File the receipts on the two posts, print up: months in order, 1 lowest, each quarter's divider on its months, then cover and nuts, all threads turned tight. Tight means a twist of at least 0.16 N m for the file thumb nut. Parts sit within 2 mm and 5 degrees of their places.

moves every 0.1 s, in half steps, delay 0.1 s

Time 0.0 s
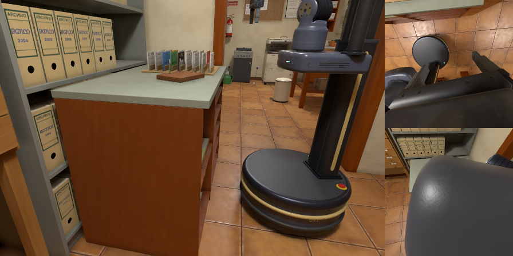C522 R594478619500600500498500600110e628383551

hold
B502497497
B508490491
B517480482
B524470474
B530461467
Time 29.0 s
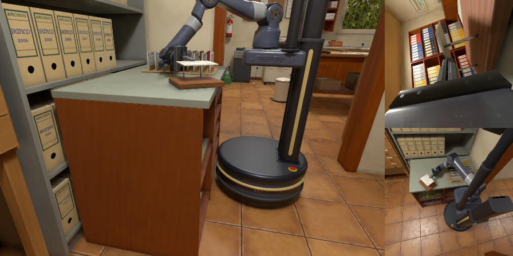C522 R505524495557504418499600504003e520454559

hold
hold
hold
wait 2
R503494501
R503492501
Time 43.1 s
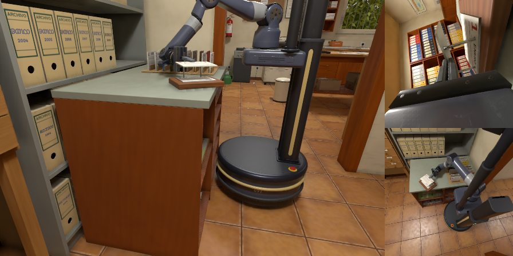C522 R505525494556505417498600505003e520454559

hold
hold
hold
R503510501503500501500
R503522501506500503500
R503530501509500504500
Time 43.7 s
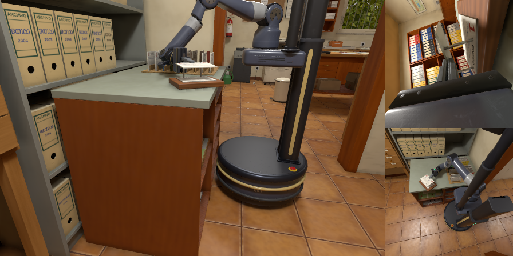C522 R505527494556506418498600506003e520455559

R503534501509500504500
R501530502509500504500
R501522502507500505510
R504512502504500502506
hold
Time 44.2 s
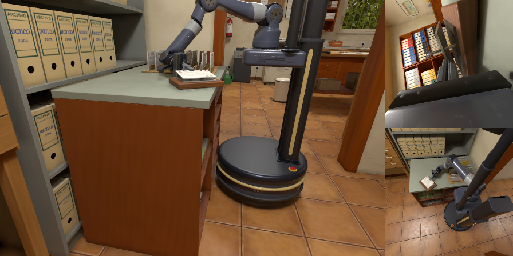C522 R505536494556515418494599514010e520458558

hold
R501498502
R497498506
R492496514
R486494524
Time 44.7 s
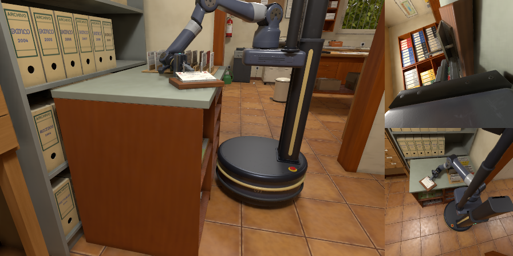C522 R504536494556515418494599515008e520459558

R484492532501498502500
R484492537508494509500
R484494540515488517528
R478492554520482523500
R470486571523480528500
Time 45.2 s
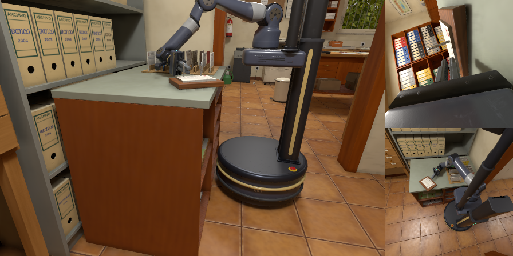C522 R499535503558524422487597520012e519456563

R464480586524478530500
R461476592524478530500
R458472594524478530500
R459468593526478529500
R458466594527478531500
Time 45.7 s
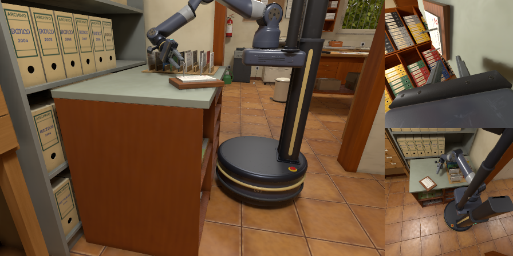C522 R489530525561555443456583534036e519446571

R458466594525478532500
R457464597524478530500
R456464595526476529500
R454464596526476529500
R456464595526478529500
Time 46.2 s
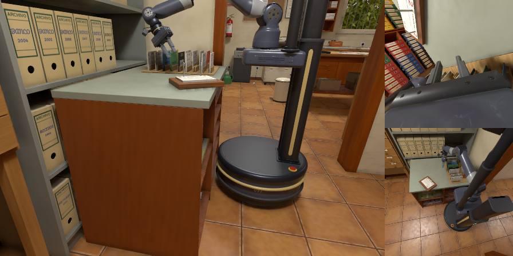C522 R475521551550582471428558539036e522436577

R454464596525478532500
R453470594525478532500
R452482593526478529500
R452496593526478529500
R458506580524478530500
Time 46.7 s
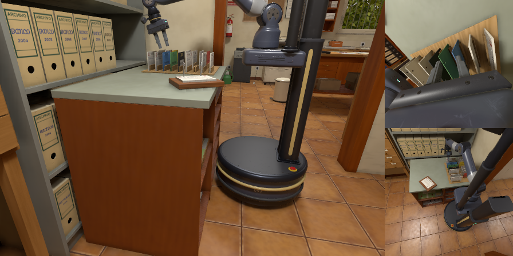C522 R460513579525597503408523531036e526427583

R467510563522480526500
R478510543517486520500
R487508526511490515500
R495504512507494508500
R499506503
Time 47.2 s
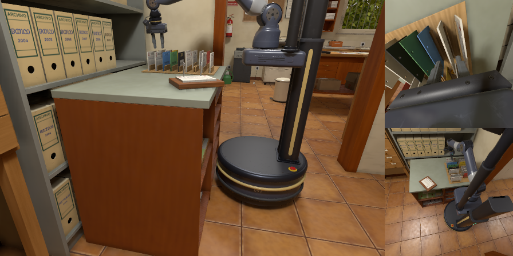C522 R453515592505598519402501519036e528423584

hold
hold
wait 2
R503498501
R504506500500500500490
R504522500
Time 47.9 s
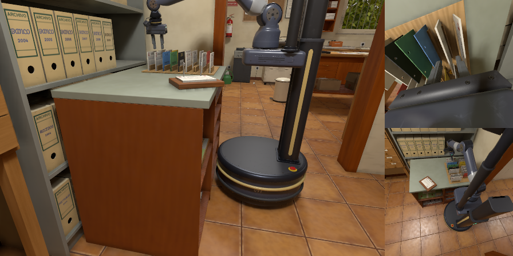C522 R452516592504598521402500518036e528424584

R505532497500502500488
R503530498
R504522500500500500494
R503512501
R503504501500500500488
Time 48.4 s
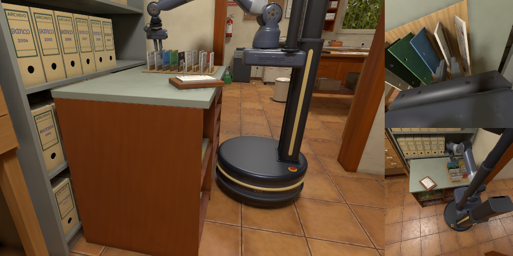C522 R453523592505598521402501519012e526427583

hold
hold
hold
R501488502
R503470501
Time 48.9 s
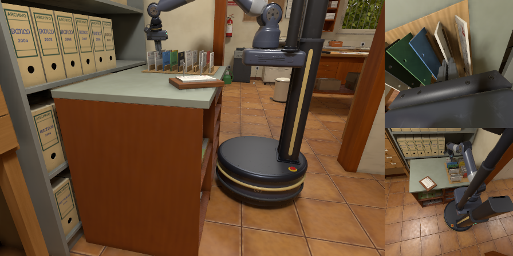C522 R453523592505598521402501519003e526427583

R503444501
R503420501
R503400498497500499500
R508392491495504496500
R518402476490508487500
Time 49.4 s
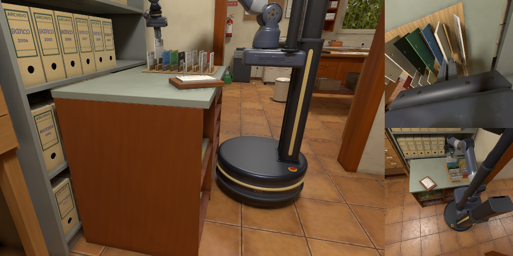C522 R454501591506598519402502520003e531418583

R530422452481514476500
R542446429476520470500
R553474412472522468500
R557492402471522466500
R556496401472520468500
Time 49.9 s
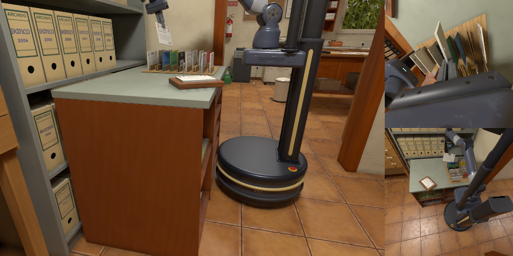C522 R465488571533594495411533533003e530421581

R556496398472520468500
R559496399471522466500
R557496400471522466500
R555494399471522466500
R553500400472522468500
